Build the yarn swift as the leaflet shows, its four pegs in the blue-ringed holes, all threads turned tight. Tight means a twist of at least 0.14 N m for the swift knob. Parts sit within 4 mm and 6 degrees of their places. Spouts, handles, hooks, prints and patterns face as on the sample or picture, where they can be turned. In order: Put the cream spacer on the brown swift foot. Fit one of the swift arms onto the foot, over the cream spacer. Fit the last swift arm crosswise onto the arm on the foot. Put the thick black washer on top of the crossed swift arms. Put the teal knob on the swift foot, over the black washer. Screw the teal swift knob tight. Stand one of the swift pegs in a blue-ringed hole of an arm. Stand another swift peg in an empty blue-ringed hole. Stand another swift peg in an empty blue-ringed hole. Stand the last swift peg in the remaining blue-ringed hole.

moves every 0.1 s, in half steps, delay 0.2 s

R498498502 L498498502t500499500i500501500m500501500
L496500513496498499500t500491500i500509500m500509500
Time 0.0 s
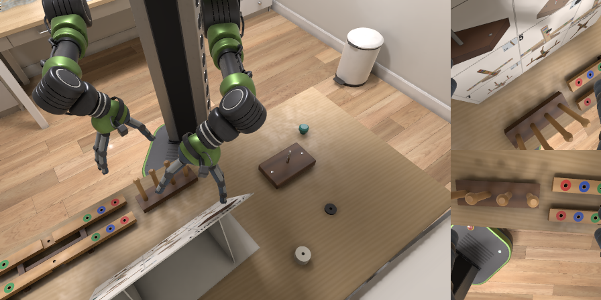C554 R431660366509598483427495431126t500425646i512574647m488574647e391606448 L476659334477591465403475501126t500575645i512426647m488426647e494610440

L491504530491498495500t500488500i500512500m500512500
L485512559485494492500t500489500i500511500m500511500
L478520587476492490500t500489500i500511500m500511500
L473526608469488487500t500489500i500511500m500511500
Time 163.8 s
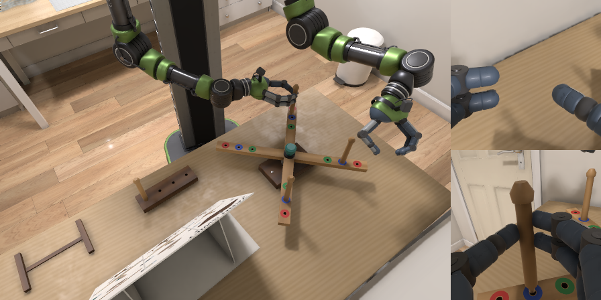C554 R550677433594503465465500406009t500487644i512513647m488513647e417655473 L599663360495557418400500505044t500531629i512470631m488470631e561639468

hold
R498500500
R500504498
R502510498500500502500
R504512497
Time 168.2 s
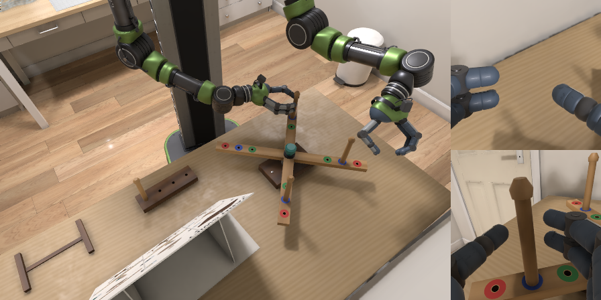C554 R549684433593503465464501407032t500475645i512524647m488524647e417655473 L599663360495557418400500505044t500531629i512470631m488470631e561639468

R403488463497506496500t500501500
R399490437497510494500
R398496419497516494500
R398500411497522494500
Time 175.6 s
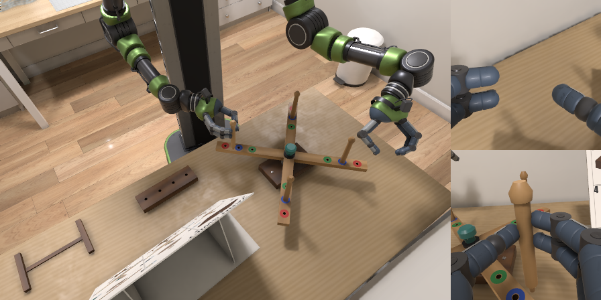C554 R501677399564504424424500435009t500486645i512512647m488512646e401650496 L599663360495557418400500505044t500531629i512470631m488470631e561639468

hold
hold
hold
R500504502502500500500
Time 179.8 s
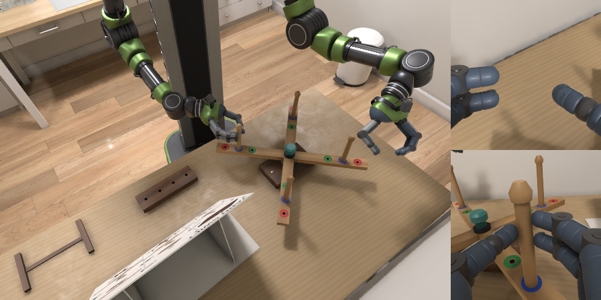C554 R504684400568505427426501432013t500484645i512514647m488514647e403651493 L599663360495557418400500505044t500531629i512470631m488470631e561639468

Rm500508500
Rm500506500
hold
hold
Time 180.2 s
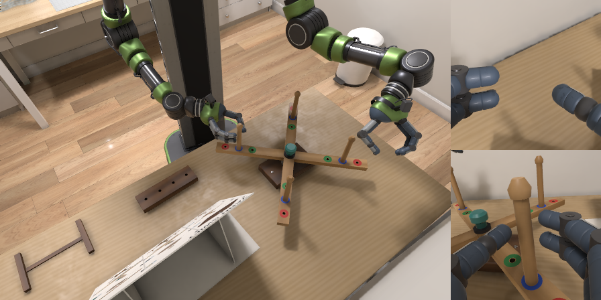C554 R504684400568505427426501432030t500476645i512523647m488522647e403651493 L599663360495557418400500505044t500531629i512470631m488470631e561639468

hold
R488496512
R478494524t500496500i500505500m500505500
R464490538t500487500i500513500m500513500
R457480546t500487500i500513500m500513500
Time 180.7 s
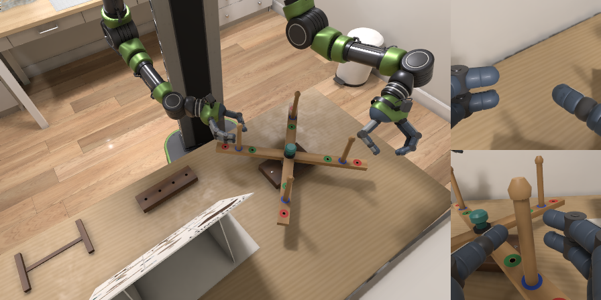C554 R503684401568505427426501432033t500474645i512524647m488524647e402650495 L599663360495557418400500505044t500531629i512470631m488470631e561639468

R451458550
R451434550
R455422548
R460422543
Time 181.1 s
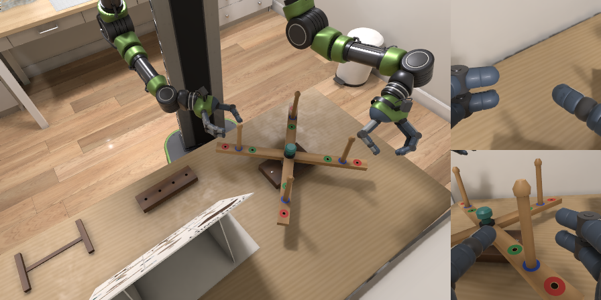C554 R496680408568505427426501432058t500462645i512537647m488537647e396646504 L599663360495557418400500505044t500531629i512470631m488470631e561639468

R469438533
R478454524
R486474514
hold
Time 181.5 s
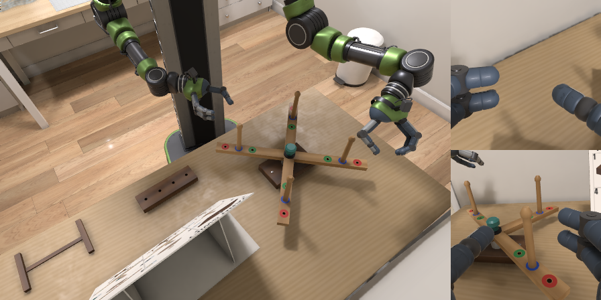C554 R490668415568505427426501432060t500461645i512538647m488538647e392640513 L599663360495557418400500505044t500531629i512470631m488470631e561639468

hold
hold
hold
hold
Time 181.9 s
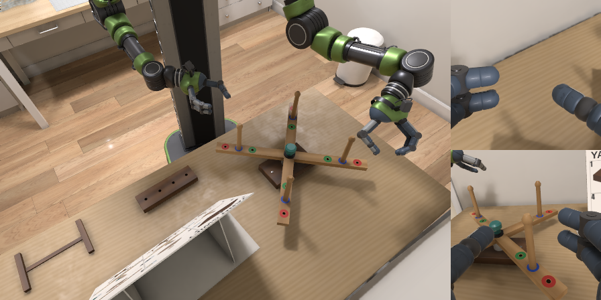C554 R489666416568505427426501432060t500461645i512538647m488538647e391640514 L599663360495557418400500505044t500531629i512470631m488470631e561639468

hold
hold
hold
hold
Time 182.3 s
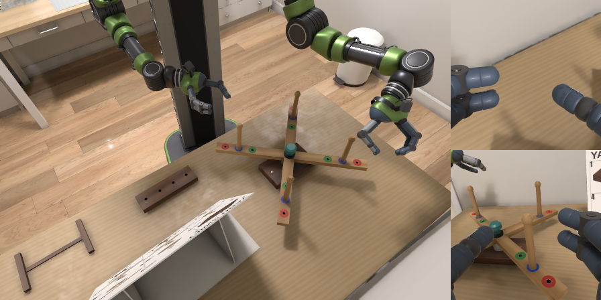C554 R489666416568505427426501432060t500461645i512538647m488538647e391640514 L599663360495557418400500505044t500531629i512470631m488470631e561639468

hold
hold
hold
hold
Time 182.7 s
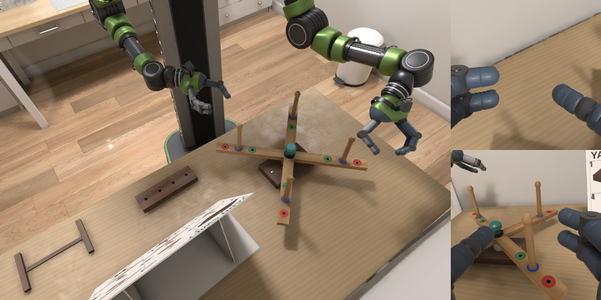C554 R489666416568505427426501432060t500461645i512538647m488538647e391640514 L599663360495557418400500505044t500531629i512470631m488470631e561639468

done
